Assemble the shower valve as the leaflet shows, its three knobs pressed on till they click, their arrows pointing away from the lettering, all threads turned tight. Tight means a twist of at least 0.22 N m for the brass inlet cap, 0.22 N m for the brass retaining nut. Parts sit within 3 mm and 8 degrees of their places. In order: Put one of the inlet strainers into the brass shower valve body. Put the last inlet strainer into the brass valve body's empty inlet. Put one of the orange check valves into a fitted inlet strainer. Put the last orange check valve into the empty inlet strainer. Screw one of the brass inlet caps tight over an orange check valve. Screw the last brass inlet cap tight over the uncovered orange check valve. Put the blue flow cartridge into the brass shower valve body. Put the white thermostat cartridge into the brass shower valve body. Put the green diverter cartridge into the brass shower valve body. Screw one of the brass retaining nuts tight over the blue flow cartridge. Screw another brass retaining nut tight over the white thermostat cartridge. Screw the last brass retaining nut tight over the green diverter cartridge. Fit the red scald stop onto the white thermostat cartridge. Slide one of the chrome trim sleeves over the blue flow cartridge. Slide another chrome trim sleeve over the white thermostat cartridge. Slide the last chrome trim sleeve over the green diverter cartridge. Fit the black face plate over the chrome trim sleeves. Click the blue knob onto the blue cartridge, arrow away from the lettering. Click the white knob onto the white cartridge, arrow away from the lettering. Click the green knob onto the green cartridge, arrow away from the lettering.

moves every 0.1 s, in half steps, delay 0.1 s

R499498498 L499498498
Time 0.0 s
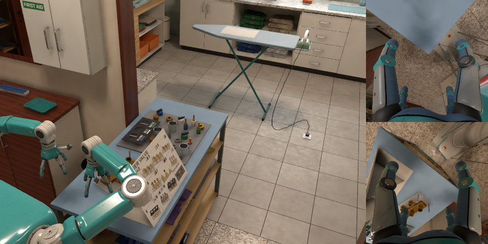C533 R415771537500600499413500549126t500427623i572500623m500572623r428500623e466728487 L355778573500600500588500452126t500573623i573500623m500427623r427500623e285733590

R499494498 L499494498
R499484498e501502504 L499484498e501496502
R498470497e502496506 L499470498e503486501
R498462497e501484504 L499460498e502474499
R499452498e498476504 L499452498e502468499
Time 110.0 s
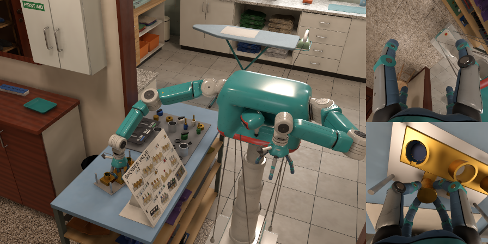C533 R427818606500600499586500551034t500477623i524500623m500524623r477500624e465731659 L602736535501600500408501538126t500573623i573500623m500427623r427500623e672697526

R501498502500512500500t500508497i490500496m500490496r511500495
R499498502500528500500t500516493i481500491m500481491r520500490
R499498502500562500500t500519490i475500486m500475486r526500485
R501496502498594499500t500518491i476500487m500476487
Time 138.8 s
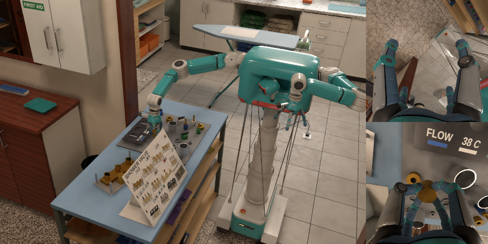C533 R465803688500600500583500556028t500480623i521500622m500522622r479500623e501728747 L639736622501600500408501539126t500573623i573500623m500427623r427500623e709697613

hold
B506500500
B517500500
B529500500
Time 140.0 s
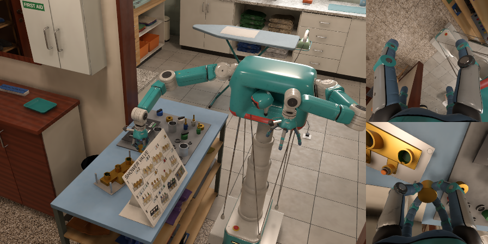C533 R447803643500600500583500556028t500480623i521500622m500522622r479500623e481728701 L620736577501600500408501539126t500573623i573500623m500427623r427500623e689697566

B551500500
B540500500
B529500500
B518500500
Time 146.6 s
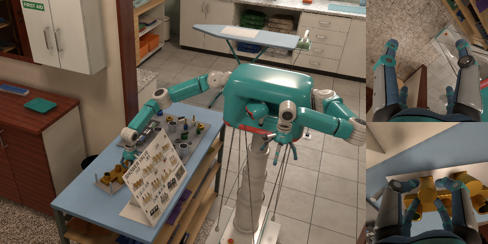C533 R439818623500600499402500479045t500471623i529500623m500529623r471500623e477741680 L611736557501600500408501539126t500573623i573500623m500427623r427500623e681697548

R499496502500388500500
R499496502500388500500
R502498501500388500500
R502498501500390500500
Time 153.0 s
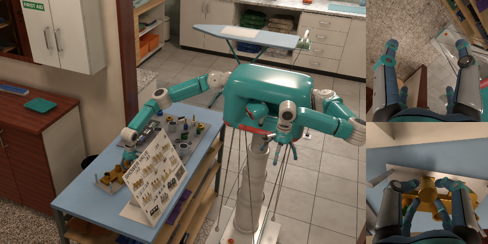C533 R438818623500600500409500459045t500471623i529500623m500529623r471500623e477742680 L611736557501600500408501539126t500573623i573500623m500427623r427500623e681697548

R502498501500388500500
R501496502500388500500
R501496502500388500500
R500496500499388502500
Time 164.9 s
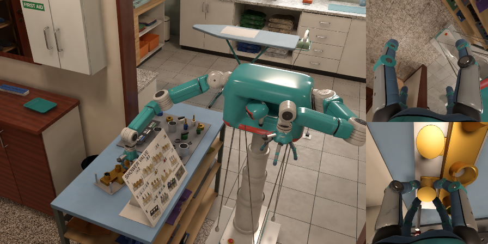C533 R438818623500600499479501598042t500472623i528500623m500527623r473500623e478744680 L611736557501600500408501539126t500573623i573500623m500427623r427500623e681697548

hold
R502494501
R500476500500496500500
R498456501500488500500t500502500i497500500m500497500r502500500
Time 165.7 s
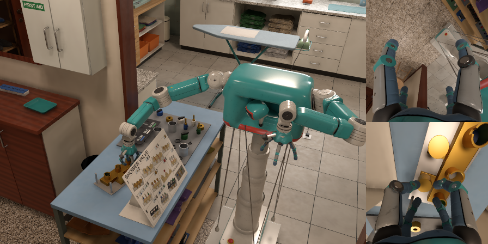C533 R436809624500600499439500580036t500475622i525500622m500524622r475500622e476739682 L611736557501600500408501539126t500573623i573500623m500427623r427500623e681697548

R483482509502412501500t500499501i502500501m500502501
R483482507502412501500
R483482509500414500500
R483482509500414500500
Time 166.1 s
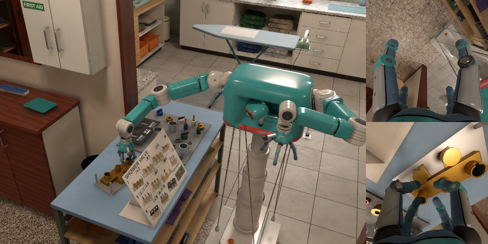C533 R432806625500600500404500527039t500474623i526500623m500526623r474500623e475736682 L611736557501600500408501539126t500573623i573500623m500427623r427500623e681697548

R484482510500416500500
R485484508502420501500
R489488507502438501500e495486494
R493490504500458500500
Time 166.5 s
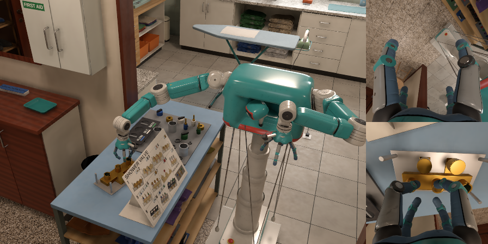C533 R429803627500600500404500471039t500474623i526500623m500526623r474500623e475734681 L611736557501600500408501539126t500573623i573500623m500427623r427500623e681697548

R495492503500478500500
R499496502
hold
hold
hold
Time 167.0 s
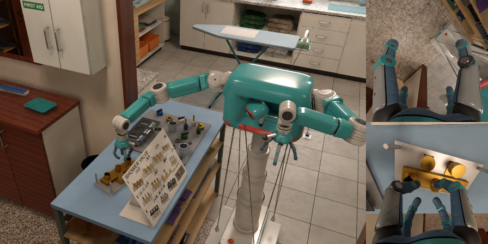C533 R428803627500600500408500462039t500474623i526500623m500526623r474500623e474733681 L611736557501600500408501539126t500573623i573500623m500427623r427500623e681697548

B495500500
B485500500
B474500500
B464500500
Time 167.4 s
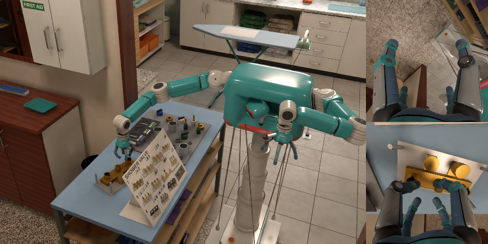C533 R431803633500600501408500462039t500474623i526500623m500526623r474500623e477733687 L613736562501600500408501539126t500573623i573500623m500427623r427500623e683697554

B455500500
B447500500
B441500500
B437500500
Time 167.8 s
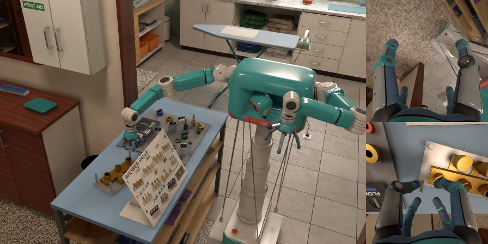C533 R439803653500600500407500462039t500474623i526500623m500526623r474500623e486733707 L622736583501600500408501539126t500573623i573500623m500427623r427500623e692697574

B433500500
B432500500
B434500500
B438500500
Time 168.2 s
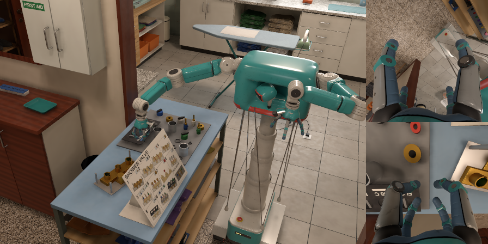C533 R451803680500600500407500462039t500474623i526500623m500526623r474500623e497733733 L634736610500600500408501539126t500573623i573500623m500427623r427500623e703697600

B442500500
B449500500
B457500501
B467500501
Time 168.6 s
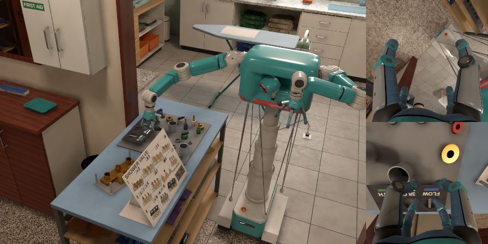C533 R460803701500600500407500462039t500474623i526500623m500526623r474500623e505733754 L642736630500600500408501539126t500573623i573500623m500427623r427500623e712697621

B478500501
B489500500
hold
hold
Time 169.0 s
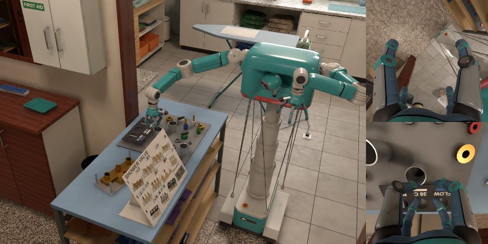C533 R462803706500600500407500462039t500474623i526500623m500526623r474500623e508733760 L645736635500600500408501539126t500573623i573500623m500427623r427500623e714697626

hold
hold
hold
hold
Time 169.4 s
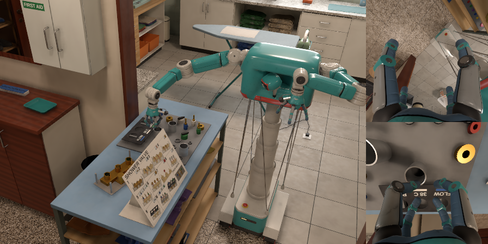C533 R462803706500600500407500462039t500474623i526500623m500526623r474500623e508733759 L645736635501600500408501539126t500573623i573500623m500427623r427500623e714697626

R517498512
R537498524500498500500
R561496539500496500500
R583496550500496500500
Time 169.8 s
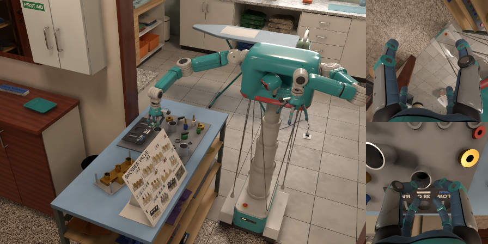C533 R467803709500600500408500461039t500474623i526500623m500526623r474500623e508732765 L644736635501600500408501539126t500573623i573500623m500427623r427500623e714697626

R597496559500496500500
R601498560498494499500
R603498560498494499500
R603498560501494498500
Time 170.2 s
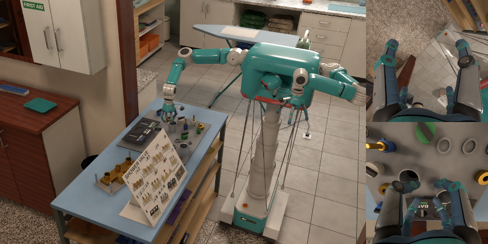C533 R491803723499600500410499457039t500474623i526500623m500526623r474500623e509719787 L644736635501600500408501539126t500573623i573500623m500427623r427500623e714697626

R598498557501496498500
R591498553499496498500
R569498540499496498500
R546498527
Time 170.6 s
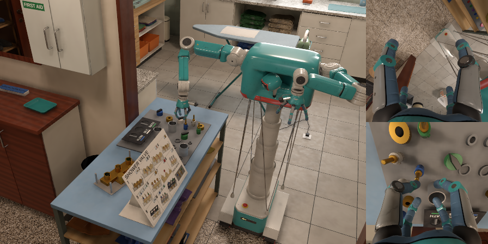C533 R508803734500600500411500455039t500474623i526500623m500526623r474500623e511708792 L645736635501600500408501539126t500573623i573500623m500427623r427500623e714697626

R523498513500498500500
hold
hold
hold
R499520504
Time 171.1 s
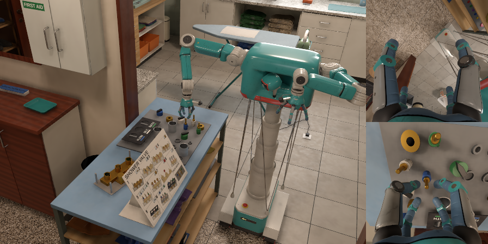C533 R513803736500600500411500454039t500474623i526500623m500526623r474500623e512704793 L645736635501600500408501539126t500573623i573500623m500427623r427500623e714697626

R499544504
R501562504
R499566502
R501554502
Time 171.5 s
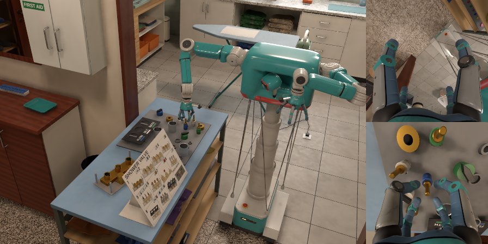C533 R513813736500600500411500454039t500474623i526500623m500526623r474500623e512718795 L644736635501600500408501539126t500573623i573500623m500427623r427500623e714697626

R502536501
R500518500
hold
hold
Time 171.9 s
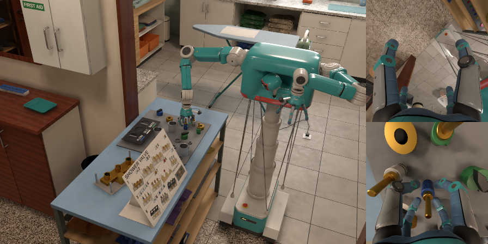C533 R512820736500600500411500454039t500474623i526500623m500526623r474500623e513724795 L645736635501600500408501539126t500573623i573500623m500427623r427500623e714697626

Rt500504500i496500500m500496500r503500500
Rt500505500i495500500m500495500r504500500
Rt500505500i495500500m500495500r504500500
Rt500505500i495500500m500495500r504500500
Rt500505500i495500500m500495500r504500500
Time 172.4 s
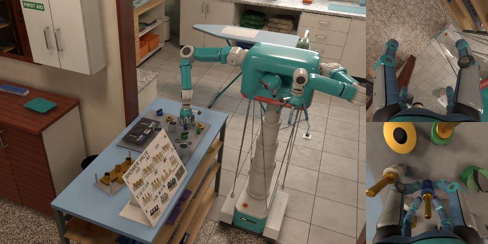C533 R512820736500600500411500454030t500478623i522500623m500522623r477500623e513724795 L645736635501600500408501539126t500573623i573500623m500427623r427500623e714697626

Rt500505500i494500500m500495500r504500500
Ri497500500m500499500r504500500
Rt500500499i500500499r505500500
Rt500500499i500500499r502500500
Rt500509497i487500495m500487495r509500496
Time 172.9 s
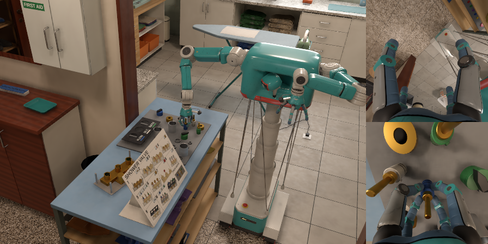C533 R513820736500600500411500454024t500482624i519500624m500520624r481500623e513724795 L645736635501600500408501539126t500573623i573500623m500427623r427500623e714697626

Rt500515493i479500490m500480490r516500491
Rt500515493i478500489m500479489r517500490
Rr517500491
hold
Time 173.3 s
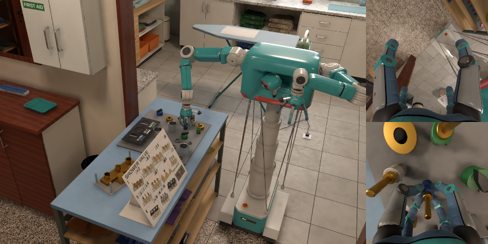C533 R512820736500600500411500454021t500484623i518500623m500518623r483500622e513724795 L645736635501600500408501539126t500573623i573500623m500427623r427500623e714697626

hold
R502476501
R500452500e492450493
R498428501
R490416499500504500500
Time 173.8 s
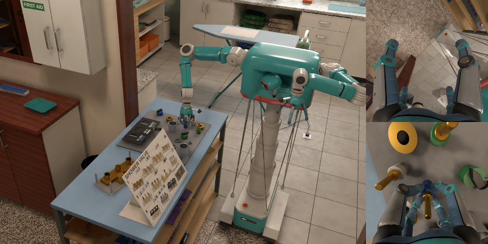C533 R512814736500600500411500454021t500484623i517500623m500518623r483500622e512714794 L644736635501600500408501539126t500573623i573500623m500427623r427500623e714697626

R459432492500512500500
R422456482500518500500
R396478477501524498500i480500490m501480490
R386490476501528498500m501480490
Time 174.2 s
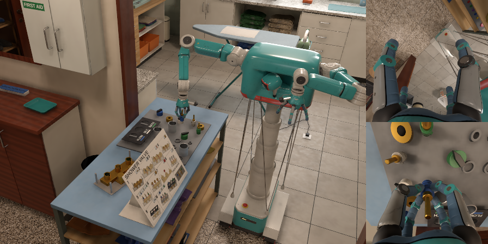C533 R500802733500600500407500463021t500484623i517500623m500518623r483500622e511707791 L645736635500600500408500539126t500573623i573500623m500427623r427500623e714697626

R384494475500528500500i479500489m501479489r518500491
R384494475499528502500m501479489
R390496477499526502500t500516491i477500487m501477487r520500489
R398496479500524500500t500518490i474500485m501474485r522500487
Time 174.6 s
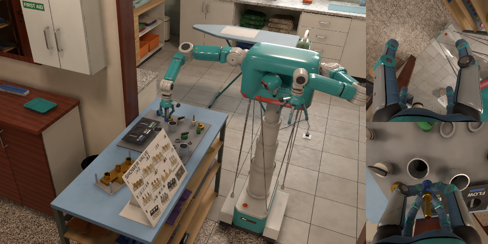C533 R475801728500600500401500483021t500484623i517500623m500518623r483500622e509721784 L645736635500600500408500539126t500573623i573500623m500427623r427500623e714697626

R421496484502520501500t500519489i473500484m501473484r523500486
R449496491501514502500m501473484
R476496497m501474484
Rt500513493i481500490m501481490r516500491
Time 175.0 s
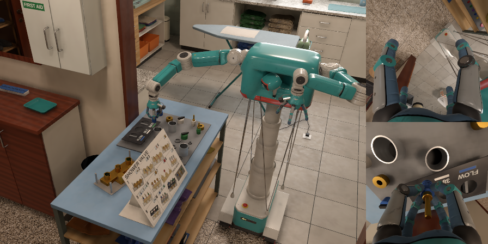C533 R461801724501600500400501495020t500484623i517500623m500518623r483500622e508727775 L644736635501600500408501539126t500573623i573500623m500427623r427500623e714697626

R499498502m501480490
Rm501480490
Rm501480490
B504500500
B511500500
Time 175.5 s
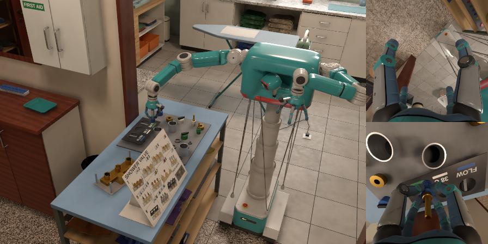C533 R460801724500600500400500496021t500484623i517500623m500518623r483500622e507727774 L644736635501600500408501539126t500573623i573500623m500427623r427500623e714697626

B519500500
B527500500
B535500500
B543500500
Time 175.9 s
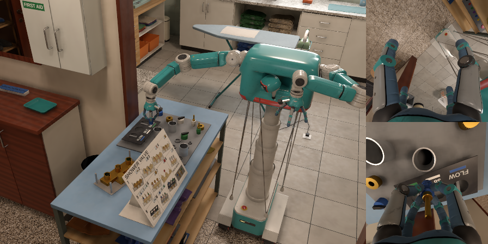C533 R457801717500600500400500496021t500484623i517500623m500518623r483500622e505727767 L641736628500600500408501539126t500573623i573500623m500427623r427500623e711697619

Rm501480490 B549500501
Rm501480490 B555500501
Rm501480490 B560500501
Rm501480490 B564500501
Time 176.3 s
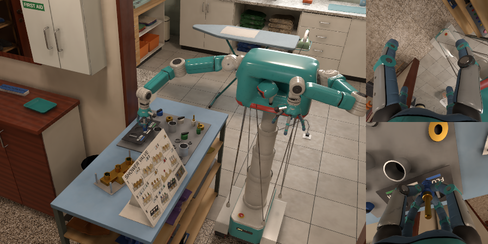C533 R449801698500600500400500496021t500484623i517500623m500518623r483500622e496727748 L633736609500600500408501539126t500573623i573500623m500427623r427500623e703697600

Rm501480490 B568500501
Rm501480490 B570500501
Rm501480490 B571500501
Rm501480490 B571500501
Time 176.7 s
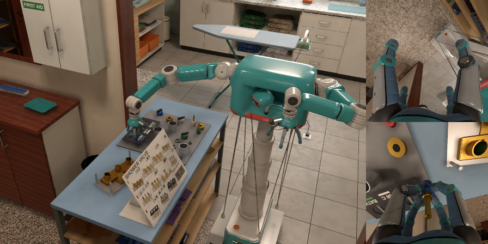C533 R437801671500600500400500496021t500484623i517500623m500518623r483500622e485727722 L622736582501600500408501539126t500573623i573500623m500427623r427500623e692697573

Rm501480490 B570500502
Rm502480490 B568501502
Rm502480490 B565501501
Rm502480490 B562501499
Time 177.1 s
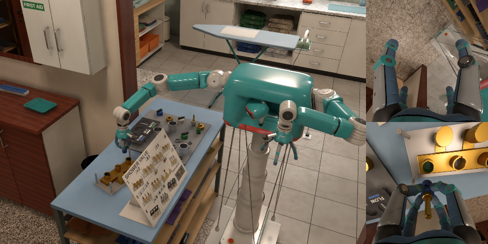C533 R424801638500600500400500495021t500484623i517500623m500518623r483500622e470727686 L609736550501600500407501538126t500573623i573500623m500427623r427500623e678697539

Rm502480490 B557501498
Rm502480490 B551500498
Rm502480490 B545500498
Rm502480490 B538500498
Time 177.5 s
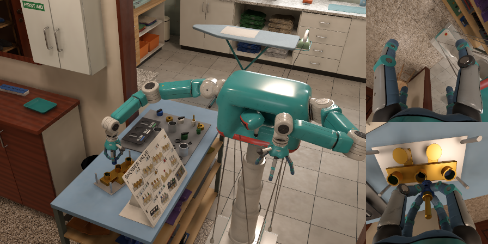C533 R415801616500600501400500495021t500484623i517500623m500518623r483500622e461727665 L600736528501600500407501538126t500573623i573500623m500427623r427500623e669697518

Rm502480490 B530500498
Rm502480490 B522500498
Rm502480490 B514500498
Rm502480490
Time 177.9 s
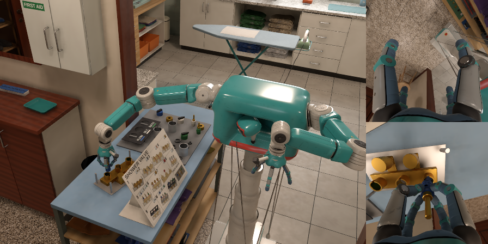C533 R410801605500600501400500495021t500484623i517500623m500518623r483500622e458727656 L595736517501600500408501538126t500573623i573500623m500427623r427500623e665697509

Rm502480490
Rm502480490
Rm502480490
Rm502480490
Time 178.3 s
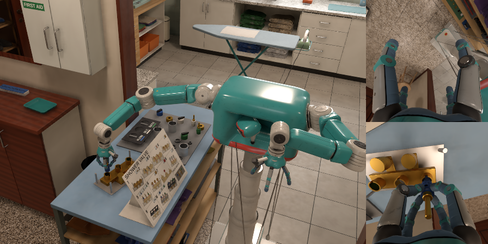C533 R410801606500600500400500495021t500484623i517500623m500518623r483500622e458727656 L595736518500600500408501538126t500573623i573500623m500427623r427500623e665697508

Rm502480490
Rm502480490
Rm502480490
Rm502480490
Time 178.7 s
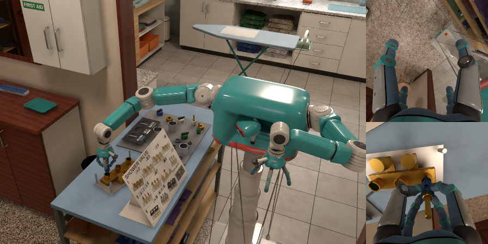C533 R410801606500600500400500495021t500484623i517500623m500518623r483500622e458727656 L595736517501600500408501538126t500573623i573500623m500427623r427500623e665697509

Rm502480489
R499498502m502480489
R495502509498506499500m502480490
R491508514494510498500m502480490
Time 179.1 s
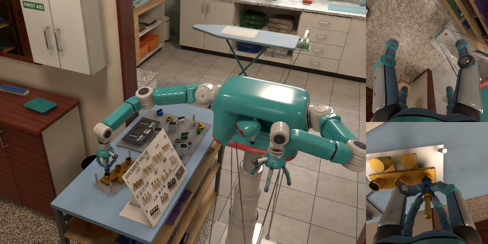C533 R410801606500600500400500495021t500484623i517500623m500518623r483500622e458727656 L595736517501600500408501538126t500573623i573500623m500427623r427500623e665697509

R493514510m502480490
R499518504m502480490
R502518501m502480489
R502518501m502480489
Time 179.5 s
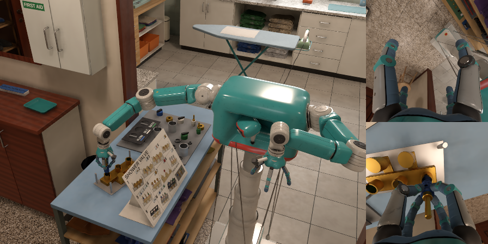C533 R409804607501600498400501500021t500484623i517500623m500518623r483500622e458729657 L595736517501600500408501538126t500573623i573500623m500427623r427500623e665697509

R499518502m502480489
R499520502m502480490
R502524501m502480490
R502524501m502480490
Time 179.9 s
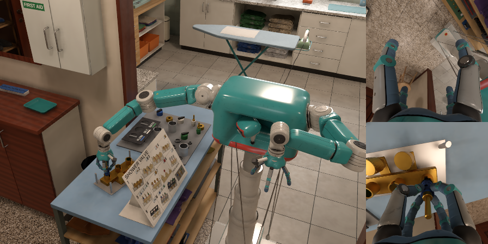C533 R408810607501600498400501500021t500484623i517500623m500518623r483500622e459733655 L595736517501600500408501538126t500573623i573500623m500427623r427500623e665697509

R501524502m502480489
R501522502m502480489
R499512502m502480489
Rm502480490
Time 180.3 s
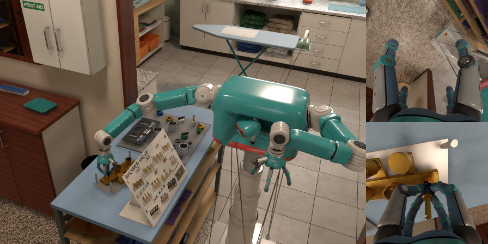C533 R408815607500600498400500500021t500484623i517500623m500518623r483500622e460736653 L595736517501600500408501538126t500573623i573500623m500427623r427500623e665697509

R502500501t501515492i478500488m502478488r519500490
Rt501514493i481500490m503481490r516500491
Rt500511495i484500493m502484493r514500494
Rt500504498i494500498m501494498r505500498
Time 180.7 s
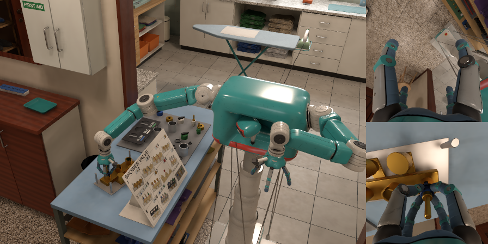C533 R409815607500600498400500500021t500484623i517500623m500518623r483500622e460736653 L595736517501600500408501538126t500573623i573500623m500427623r427500623e665697509

Rt500499500i501500500m500501500r499500500
Rt500498500i502500500m500502500r498500500
Rt500497500i503500500m500503500r497500500
Rt500496500i504500500m500504500r496500500
